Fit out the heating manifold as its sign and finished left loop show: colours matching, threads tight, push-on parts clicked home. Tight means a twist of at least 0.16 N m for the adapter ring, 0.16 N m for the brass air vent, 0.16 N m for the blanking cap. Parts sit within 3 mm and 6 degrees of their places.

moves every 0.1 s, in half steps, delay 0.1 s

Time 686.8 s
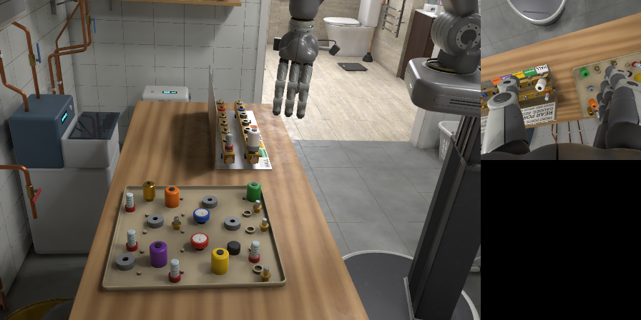C528 R541602533500600500479500402152t500408676i530590678m500590678r470590678e613474568

hold
B500500503
B500500509
B500500519
B500500528
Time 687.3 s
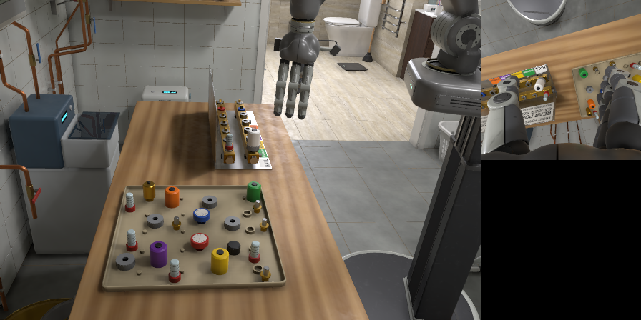C528 R542602531500600500481500402152t500408676i530590678m500590678r470590678e613474567

R501500498 B500500537
B500500545
B500500553
R501500498 B500500560
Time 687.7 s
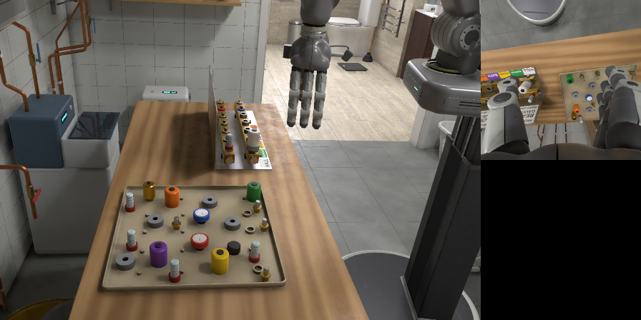C528 R548602515500600500493500400152t500408676i530590678m500590678r470590678e614474560

B500500565
B500500570
B500500575
B500500578
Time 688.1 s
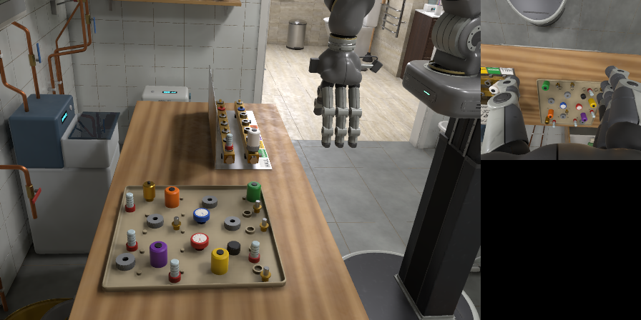C528 R561602491500600500513500401152t500408676i530590678m500590678r470590678e617474549

B500500579
B500500580
B500500580
B500500579
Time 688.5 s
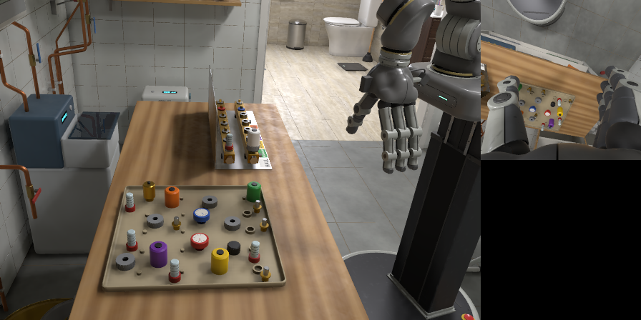C528 R583602466500600500537500407152t500408676i530590678m500590678r470590678e623474536

B500500577
B500500574
B500500568
B500500563
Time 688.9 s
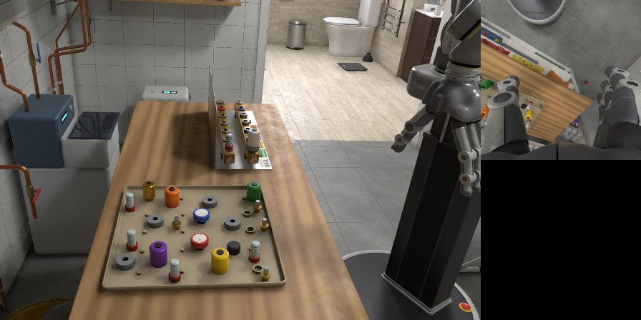C528 R610602448500600500557500418152t500408676i530590678m500590678r470590678e632474525

B500500556
B500500549
B500500541
R498500501 B500500533
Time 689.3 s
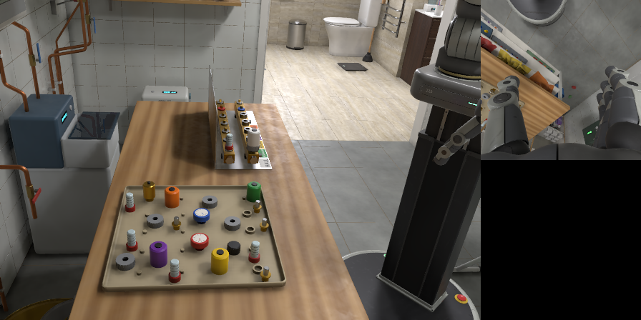C528 R630602439500600500570500429152t500408676i530590678m500590678r470590678e640474518

B500500524
R496500501 B500500515
hold
B508500501
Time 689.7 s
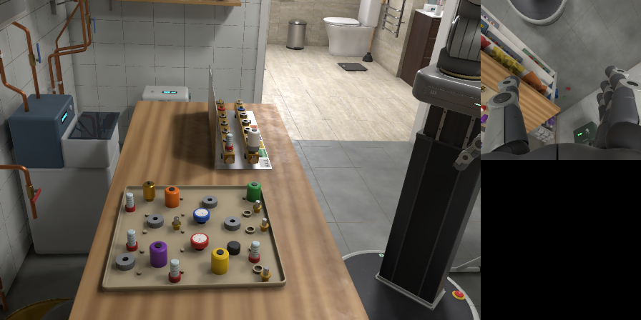C528 R638602437500600500575500433152t500408676i530590678m500590678r470590678e644474516

B523500500
B538500500
B549500499
B555500499
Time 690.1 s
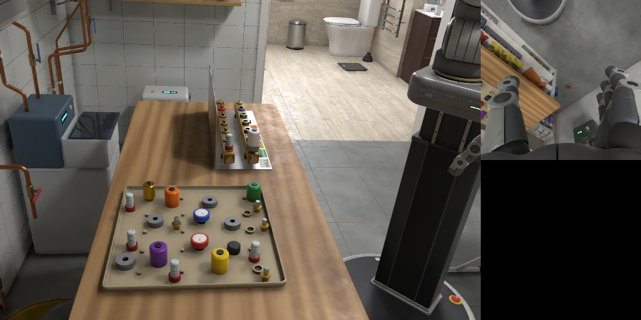C528 R631602428500600500575500433152t500408676i530590678m500590678r470590678e638474509

B555500500
B550500500
B541500500
B528500500
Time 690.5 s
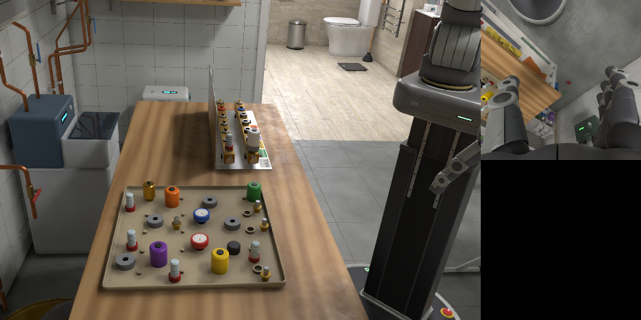C528 R615603410500600500575500433152t500408676i530590678m500590678r470590678e623474492

B512500499
B502500493
R504496505 B499500482
B499500467
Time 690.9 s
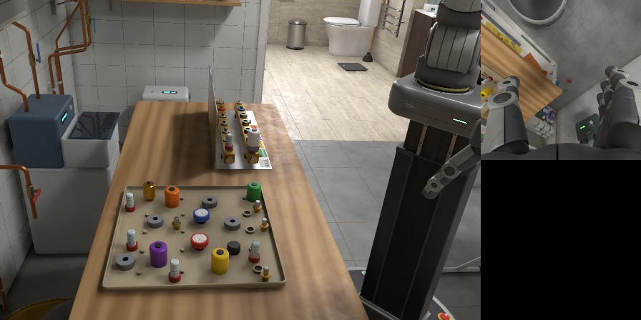C528 R610602408500600500574500432152t500408676i530590678m500590678r470590678e617474486

R494502500 B500500454
R496500501 B500500443
B500500436
R498500501 B500500430
